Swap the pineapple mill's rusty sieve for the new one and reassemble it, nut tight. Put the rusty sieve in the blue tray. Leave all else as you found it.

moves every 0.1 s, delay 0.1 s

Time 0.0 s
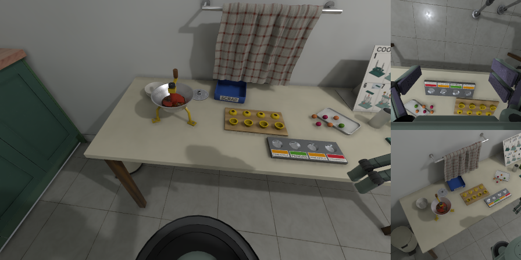C547 R598579286500600500400500503120e578556207

hold
B504498504
B513494514
B526488529
B539483543
B550478553
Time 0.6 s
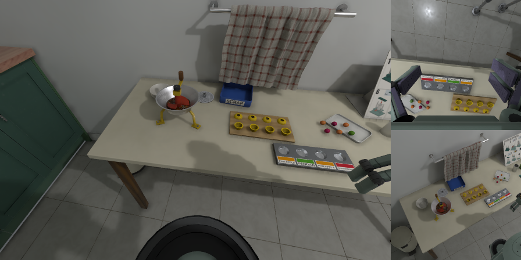C547 R598578286500600500400500503120e577557204

B556476558
B558476562
B556477560
B551479555
B543481546
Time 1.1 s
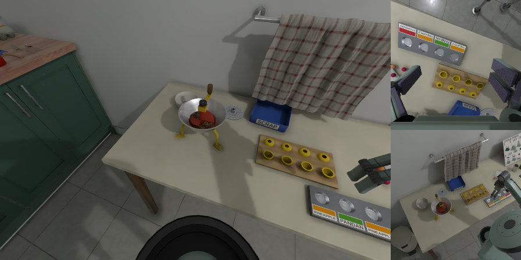C547 R598579286500600500400500503120e577556202

B530487533
B517492519
hold
hold
hold
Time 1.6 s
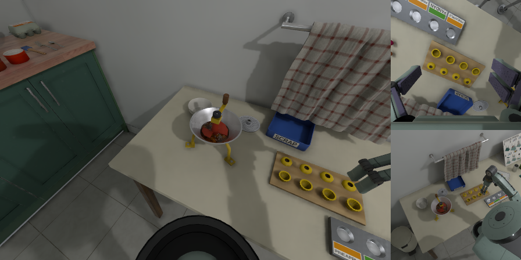C547 R598579285500600500400500503120e578556207

hold
hold
hold
hold
R493498506500505500460
R484495513500510500460e497481504
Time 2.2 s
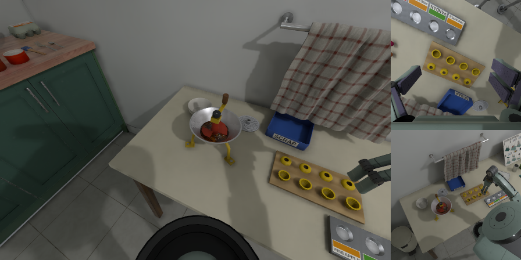C547 R598579286500600500400500503120e578556207

R472491523500517500460e491459506
R463489530500523500460e491455512
R457487535500527500460e498467523
R455487538500528500460e506483531
R456486537501528500460e509491537
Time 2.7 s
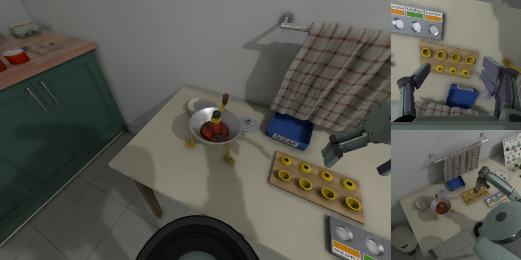C547 R583574298500600500406501535091e576541212

R456486537501528501460e510495541
R461488532500525501468e508495538
R466490528500521501500e506496536
R476493520501516500500e503497526
R485496512501510500500e503502517
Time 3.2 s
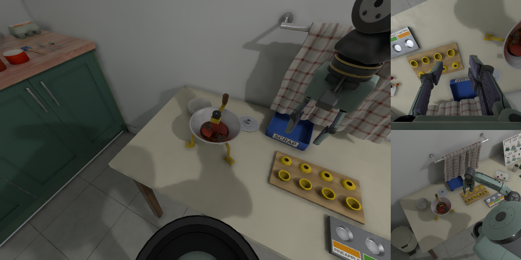C547 R562568315500600499432501573045e580536232

R493498506e503504510
R498499502500502501500
hold
R500500500500500500500
R499501501
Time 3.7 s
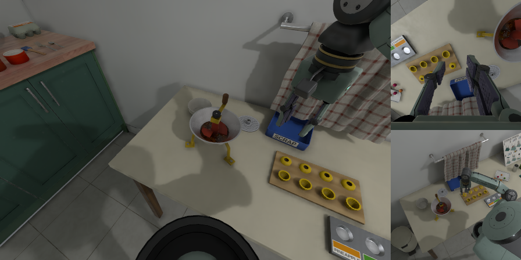C547 R558566319500600500439500579041e580537237

R494502505500504500500
R487503510500509500500e501499512
R477506519500515500500e502501524
R469509527500521500500e501501534
R463511532500526500500e498499541
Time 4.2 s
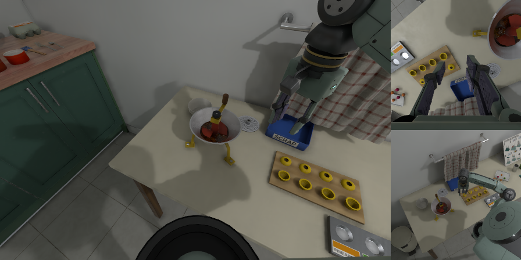C547 R553568323500600500449500586041e581537243

R461511533501528500500e496499543
R460511533501528500500e494500545
R460510533501528500500e489494543
R461510533500527500500e484487539
R462510532501527500500e484492539
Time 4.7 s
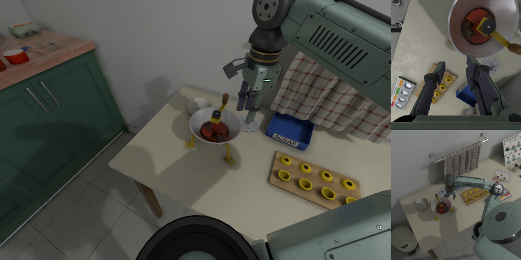C547 R533573340500600500495500600041e578535265

R467509527501523501500e488502536
R473508523501519501500e489503529
R481505517501514500500
R488503510501509500500
R494501505501505500500
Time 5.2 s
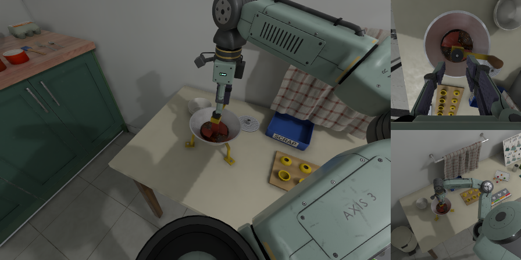C547 R517578353501600500532500595041e570533282

hold
hold
hold
R500511499500505501500
R500521499500511501500
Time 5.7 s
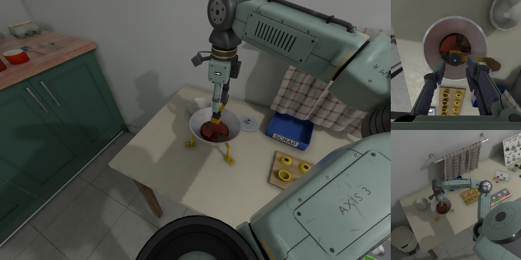C547 R516578354501600500537499593041e569532283

R500525499500513500500
R500520499500512500500
R500511499500507500500
hold
R500500500
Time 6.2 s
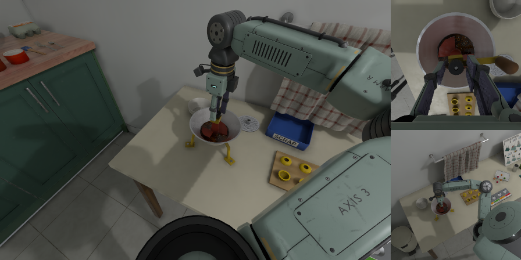C547 R516588354500600500553500585041e571534283

R500500500500500500476
hold
hold
hold
hold
hold
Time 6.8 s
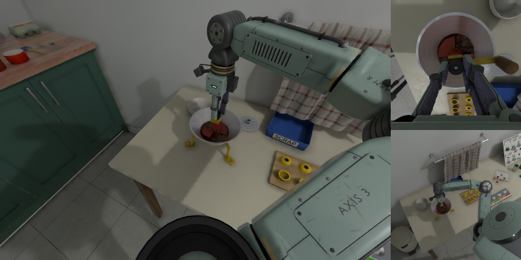C547 R516588354500600500553500585027e571534283

hold
hold
hold
hold
R500500500500477500500e502507503
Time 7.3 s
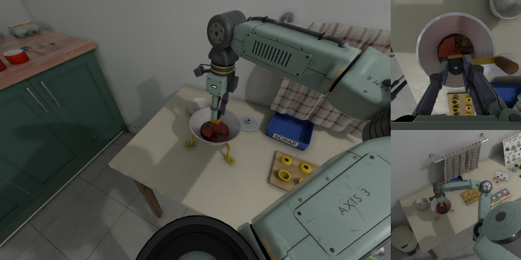C547 R516588354500600500553500585026e571535283

R500500500500454500500
R500500500500443500500e506521508
R500500500500443500500
R500500500500443500500
R500500500500442500500e503521509
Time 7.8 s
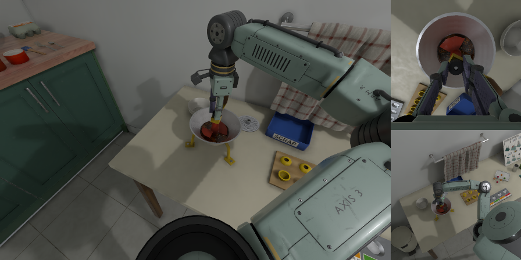C547 R516588354500600500484500599026e573542286

R500500500500441500500e501509504
R500500501500442500500e500501501
R500500501500442500500e500501501
R499500501500442500500e499498500
R499500500500441500500e500502501
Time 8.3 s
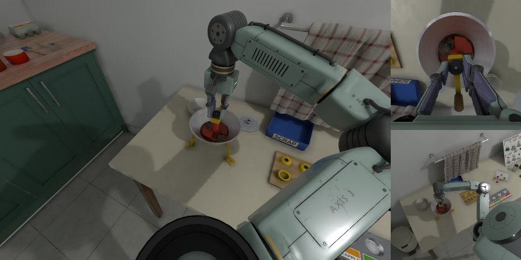C547 R516588354500600500407500537026e574548288

R499500500500443500500e500498499
R499500500500443500500e500501501
R499501500500443500500e500500500
R499501500500443500500e500500500
R499501500500442500500e499496499
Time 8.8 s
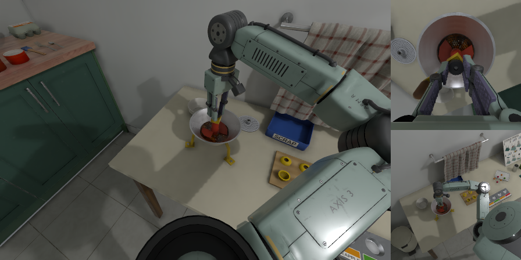C547 R516588354500600500421500439026e574548288

R499501500500443500500e500498499
R499501500501443500500e501503500
R499501500500443500500e500499499
R499501500500442500500e500502501
R499501500501442500500e500497498
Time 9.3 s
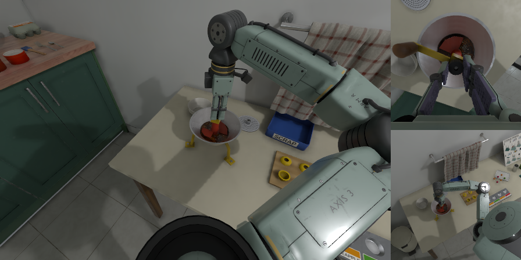C547 R516587354500600500511500401026e573547288

R499501500500442500500e501502500
R499501499500442500500e501500499
R499501499500442500500e501501499
R499501499500442500500e501503500
R500501500500442500500e501501499
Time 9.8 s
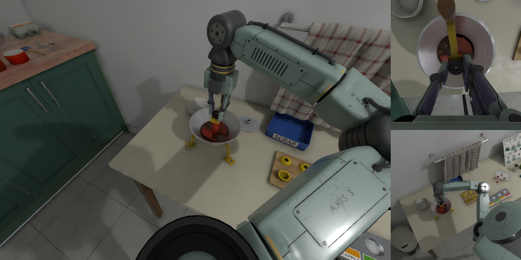C547 R516588354500600500591500458026e574547288

R500501500500442501500e501505501
R500501500500446500500
R500501500500466500500e501511504
R500501500500485501500
hold
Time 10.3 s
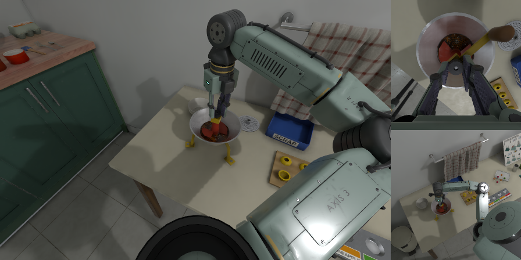C547 R516587354500600500589500546026e574550289

hold
R500501500500501500510
R500501500500501500508
hold
hold
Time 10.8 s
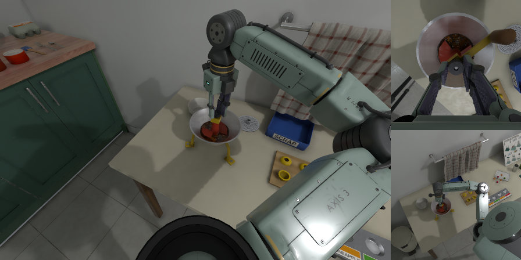C547 R516587354501600500587499548031e574550289

R500500500500504501500
R500500500500522501500e500492496
R500500500500543500500
R500500500500555500500e498481492
R500500500500557500500
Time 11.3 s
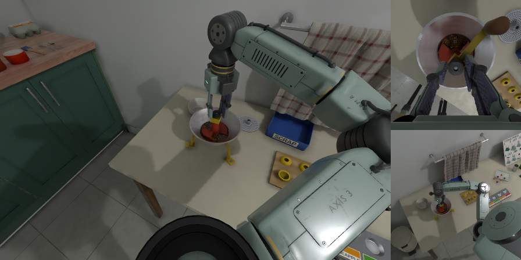C547 R516588354500600500598500519034e574548288

R500500500500557500500e496478491
R500499500500557500500
R500499500500557500500e498491496
R500500500500558500500
R500501500500557500500e501502500
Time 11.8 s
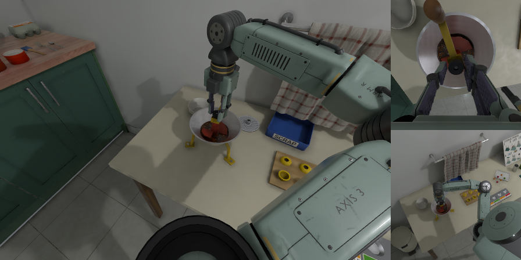C547 R516588354500600500568500427034e572539285

R500500500500558500500
R500500500500557500500e501503501
R500500500500557500500
R500500500500556500500e501504501
R500500500500557500500
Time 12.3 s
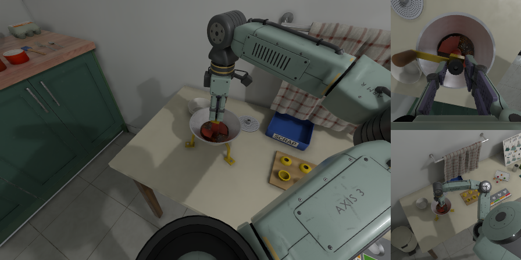C547 R516588354500600500473500404034e572538284

R500500500500557500500e501503501
R500500500500557500500
R499500500500557500500e501503501
R500500500500556500500
R500500500500557500500e501503501
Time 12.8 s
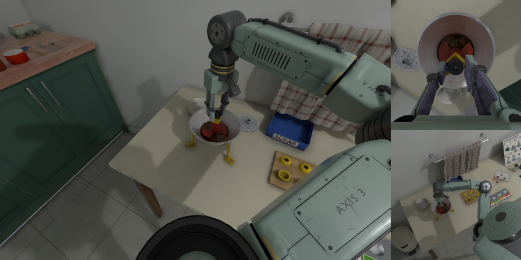C547 R516588354500600500404500473034e572538284

R501500500500557500500
R500500500500557500500e501503501
R500500500500557500500
R499500500500558500500e501505502
R500500500500558500500
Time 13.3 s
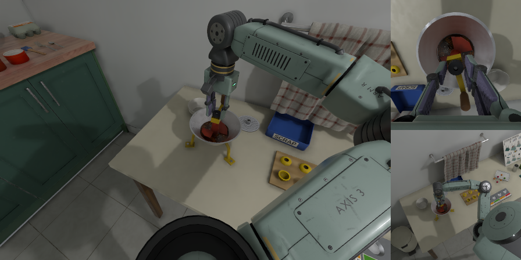C547 R516588354500600500426500568034e572538284

R500500500500558500500e502504501
R501500500500557500500
R499500500500557500500
R500500500500553500485
R500499500500535500500
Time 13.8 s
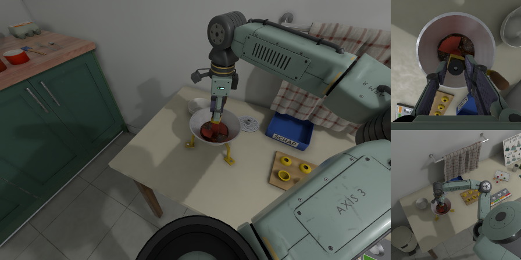C547 R516588354500600500519500598034e572537284

R501499500500514500500
R500499500
R500499500501496500500
R500499500500477500500
R500499500500456500500e505517506
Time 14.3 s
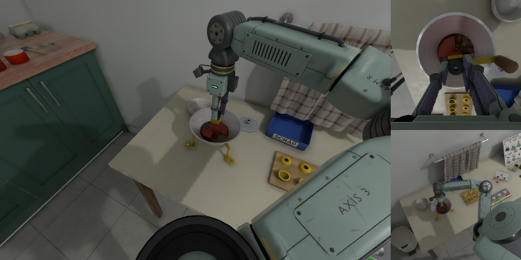C547 R516588354500600500547500588027e571534282

R500499500500445500504
R500499500500441500500e505521508
R500499500500442500500
R500499500500442500500e503519508
R500499500500443500500e501508504
